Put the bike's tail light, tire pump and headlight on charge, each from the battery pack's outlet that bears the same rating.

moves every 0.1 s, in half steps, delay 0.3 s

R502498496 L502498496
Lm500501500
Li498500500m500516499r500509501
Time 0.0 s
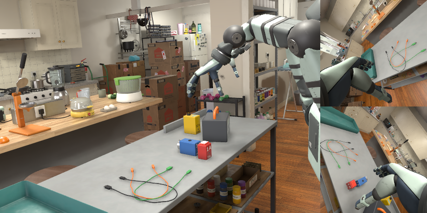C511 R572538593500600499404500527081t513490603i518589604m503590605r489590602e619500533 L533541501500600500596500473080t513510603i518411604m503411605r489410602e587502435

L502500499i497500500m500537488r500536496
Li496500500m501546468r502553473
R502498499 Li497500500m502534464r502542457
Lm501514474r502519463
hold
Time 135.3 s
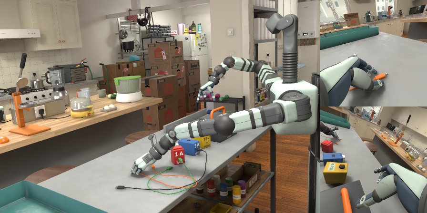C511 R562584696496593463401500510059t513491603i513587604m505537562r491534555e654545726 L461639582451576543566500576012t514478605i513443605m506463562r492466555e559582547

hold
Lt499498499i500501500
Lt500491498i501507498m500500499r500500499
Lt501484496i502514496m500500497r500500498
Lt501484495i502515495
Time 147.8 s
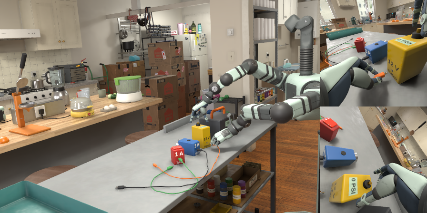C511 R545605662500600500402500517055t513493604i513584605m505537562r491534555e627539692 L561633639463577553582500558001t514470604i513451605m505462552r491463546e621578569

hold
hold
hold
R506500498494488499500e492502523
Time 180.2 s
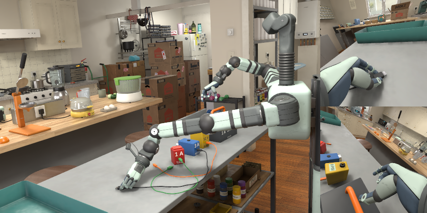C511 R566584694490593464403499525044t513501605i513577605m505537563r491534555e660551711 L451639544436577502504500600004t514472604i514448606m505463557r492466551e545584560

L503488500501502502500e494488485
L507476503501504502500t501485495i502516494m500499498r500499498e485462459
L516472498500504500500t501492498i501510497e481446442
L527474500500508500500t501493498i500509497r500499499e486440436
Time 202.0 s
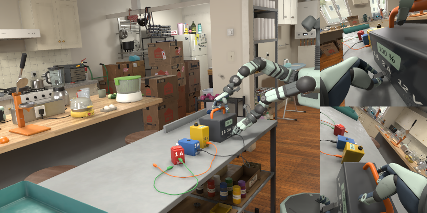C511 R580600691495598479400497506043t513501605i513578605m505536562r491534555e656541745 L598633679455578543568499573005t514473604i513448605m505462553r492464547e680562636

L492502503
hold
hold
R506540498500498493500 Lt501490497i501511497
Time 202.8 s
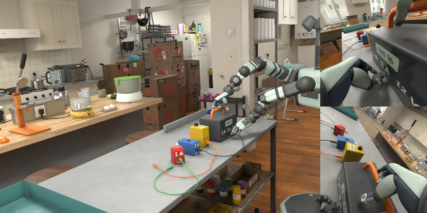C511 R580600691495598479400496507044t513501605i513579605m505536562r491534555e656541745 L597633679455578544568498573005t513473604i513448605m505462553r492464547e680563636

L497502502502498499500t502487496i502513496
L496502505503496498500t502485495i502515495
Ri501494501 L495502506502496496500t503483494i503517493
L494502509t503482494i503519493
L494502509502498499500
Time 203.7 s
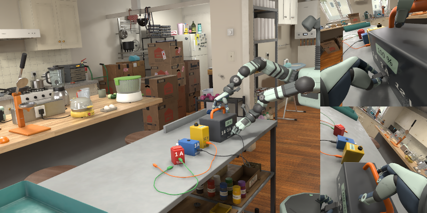C511 R580600691495598479400496507044t513501605i512578605m505536562r491534555e656541745 L597633680455578543566496575004t512472604i513448606m505462553r492464547e679563638

hold
Lt506474488i506528486r500500501
Lt507464479i508537477
Ri501493501 Li509537476
Rm500503507 Lt507464478
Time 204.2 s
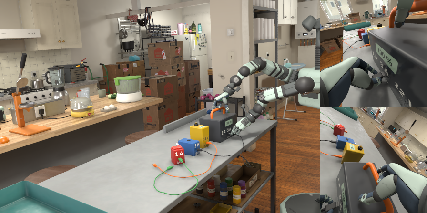C511 R580600691495598479400496507044t513501605i513578605m505536562r491534555e656541745 L597633680455578543566496575004t512471604i513448605m505462553r492464547e679563638

Ri501492501 L494502512r500500499
L490502517502500499500
R506540498 L488502521
Ri502492500 L485502523502500499500
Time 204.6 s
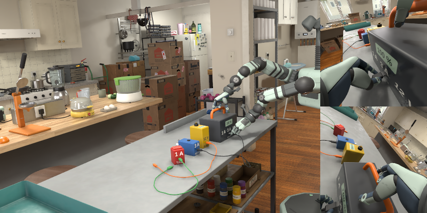C511 R580600691495598479400496507044t513501605i512578605m506536562r491534555e656541745 L597633680455578543565496576002t512470603i513448606m505462553r492464547e679563638

L486504522t509467480
L489504523
Ri502493501 L493504515
Lt510468481i510541474
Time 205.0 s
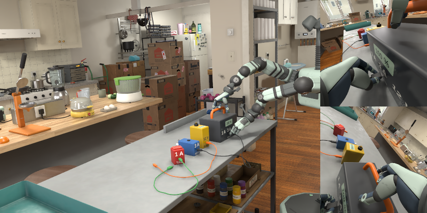C511 R580600691495598479400496507043t513501605i512577605m506536561r491534555e656541745 L595633682455578543565495576001t511468603i513446606m505462553r492464547e678564641

Rm499503508 Li510540475
hold
Ri502494501
hold
Lt508475487i507532484
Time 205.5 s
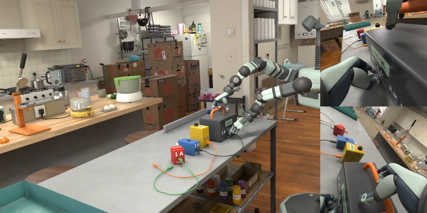C511 R580600691495598480400496507043t513501605i513577605m505536562r491534555e656541745 L595633682455578543565495576001t511468603i513446606m505462553r492464547e678564642

L497502510501502502500t503491497i502512497
L497502507501504502500t500501500i500499500
L497502502498506501500
L496502498497506502500
Ri501494502 L496504495t500501500i500501500
L499502496500502500500t500503500i500498500
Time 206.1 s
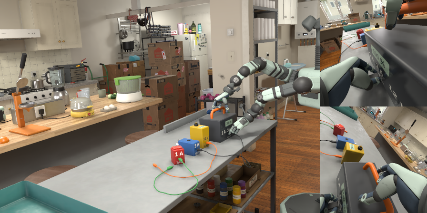C511 R580600691495598479400496507043t513501605i513577605m505536561r491534555e656541745 L595633683455578544566496575004t511470603i512443606m505462553r492464547e678563641

L503502493500502500500t501508500i500496499m500501502r500501502
Ri501492501 L506504491t501508501i500497499m500502504r500501504
L509504486t501505501i500500499m500500505r500500505
Ri501491501 L514502485t501502501i500502500m500500505r500501505
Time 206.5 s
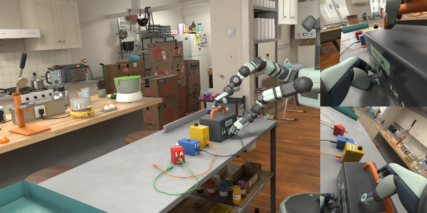C511 R580600691495598479400496507044t513501605i513579606m505536562r491534555e656541745 L596633682455578544568498573011t511475603i512441606m505463554r492465548e679563639

L514502485m500500503r500501504
Ri502491500m500503509 L514504485m500500502r500501503
L510504490m500500502
L503502493r500500501
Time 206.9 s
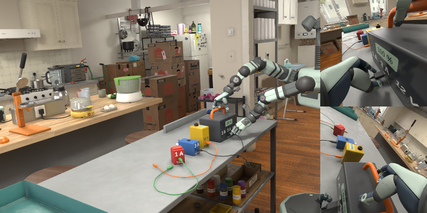C511 R580600691495598479400496507044t513501605i512578606m505536562r491534555e656541745 L598633679455578544568498573014t512479604i512441605m505464559r492466553e680562636

Lm500500502r500500501
hold
Ri501493501
hold
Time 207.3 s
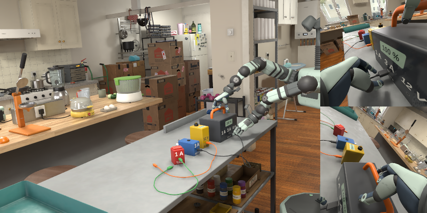C511 R580600691495598479400496507043t513501605i512577605m505536562r491534555e656541745 L600633677455578544568498573013t512479604i512442605m505464562r492466555e681562634

Lt500499500i500502500
Ri502493501 Lt500495500i500505500
Li500505500
Lt500496500i500506500
Lt500496500i501506500m500500501
Lt500496500i501506500
Rm499503508 Lt500496500i500502500
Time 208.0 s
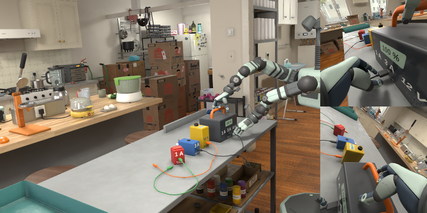C511 R580600691495598479400496507043t513501605i513577605m505536562r491534555e656541745 L600633677455578544568498573006t512474604i513447606m505464562r492466555e681562634

Ri502493501 Lt500496500
Lt500496500
Rm500503508 Lt500496500
Lt500496500
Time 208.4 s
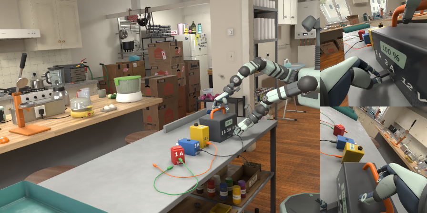C511 R580600691495598479400496507043t513501605i513577605m505536562r491534555e656541745 L600633677455578544568498573000t513470604i513450606m505464563r492466555e681562634

Lt500496500i500502499
Lt501489496i502514495m500500498r500500499
Ri501494501 Lt503481491i504522491m500500497r500500497
hold
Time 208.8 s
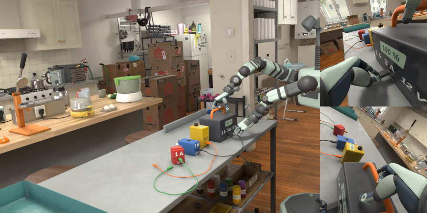C511 R580600691495598479400496507043t513501605i513577605m505536562r491534555e656541745 L600633677455578544568498573000t512466605i513450606m505464563r492466555e681562634

Lm500500497r500500498
Ri501493501 Lr500500498
Lm500500497r500500498
Lr500500498
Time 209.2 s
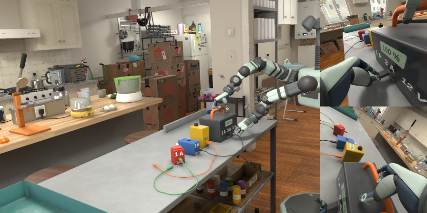C511 R580600691495598479400496507043t513501605i513578605m505536562r491534555e656541745 L600633677455578544568498573000t513464604i513451606m505463558r492466552e681562634

hold
Lt502481491i504523489m500500497r500500498
Lt503478489i505526487
Lt504474486i506530484r500499498
Lt504471482i507533480m500499498
Rm500504508 Lt505467479i508536477r500499499
Lt506464476i509538473r500499499
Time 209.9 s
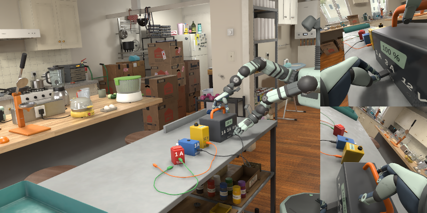C511 R580600691495598479400496507043t513501605i513578605m505536562r491534555e656541745 L600633677455578544568498573000t513464604i513451606m506463554r492466549e681562634

hold
Lr500499499
Lt505470482i508534479m500500499
Lt505469481i508535478
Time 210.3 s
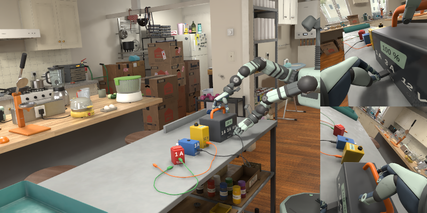C511 R580600691495598479400496507044t513501605i512578605m505536562r491534555e656541745 L600633677455578544568498573000t513464604i513452606m506462553r492464547e681562634

L498502504t506466477i509538474
L496502508502498499500t506464475i509539472
L494502512
Rm500503507 L493502515502500499500t506465476
L490502517502500499500e496512508
L490502520e495508511
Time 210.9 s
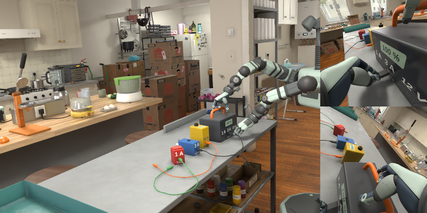C511 R580600691495598480400496507044t513501605i512578605m506536562r491534555e656541745 L600633677455578543567498574000t512463604i513451606m506462552r492464547e681562635

L490500520e497504510
Ri502492501
hold
hold
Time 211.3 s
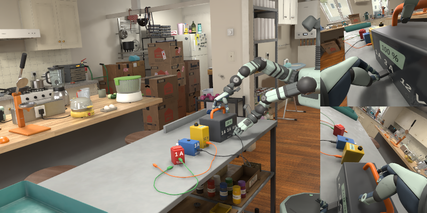C511 R580600691495598480400496507044t513501605i512578605m506536562r491534555e656541745 L599633678455579542566497575000t512463603i513451606m506462552r492464547e680563636

hold
L491500519
L492502520
Ri503492501 L494500522
hold
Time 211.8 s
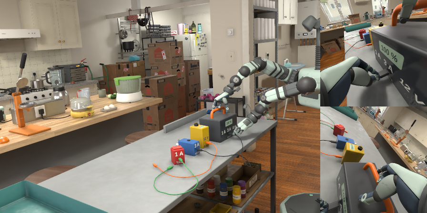C511 R580600691495598480400496507044t513501605i512578605m506536562r491534555e656541745 L599634678455579542566497575000t512463603i513451606m506462552r492464547e680563636

Rm499502507
hold
L492502520
Rm499502507
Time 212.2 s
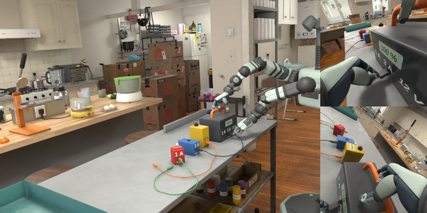C511 R580600691495598480400496507044t513501605i513578605m506536562r491534555e656541745 L599633678455579542566497575000t512458601i513451606m506462552r492464547e680563636

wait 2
L493502517t505475483i508536477m500500501r500500501
L493502515t503492495i504520490m500502503r500501504
L495502511t501513502i501499498m500501505r500500505
L496502508501506502500t500521503i499491499m500501506r500502507
L497502502t500524503i499489500
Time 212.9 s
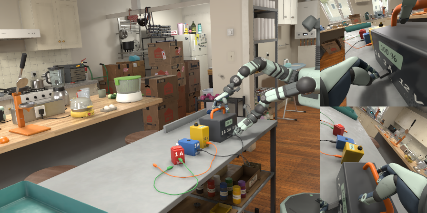C511 R580600691495598480400496507043t513501605i513577605m505536562r491534555e656541745 L599633678455579542566497575000t512458602i513451606m506463553r492464548e680563636

Ri501493501 L498500497t501523503i499489501
Lt501508501i500492501m500500502
L498502494t500499500i500498500
Li500502500m500499503
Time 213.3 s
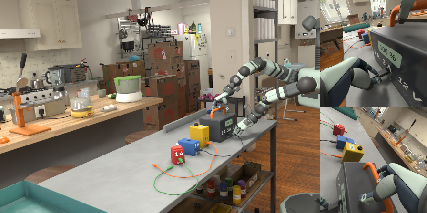C511 R580600691495598479400496507043t513501605i513577605m505536562r491534555e656541745 L600633679455578544568498573012t513478604i512443605m506464559r492466555e681563635

Rm500503508 Li500503500
hold
Lt500499500
L494502502
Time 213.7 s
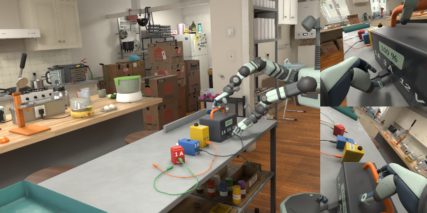C511 R580600691495598479400496507043t513501605i513577605m505536561r491534555e656541745 L599633678455578544568498573016t513481604i512440605m506464561r492466555e681563634

Ri501494501 L490502507
L488504511
L487502509
L489502505
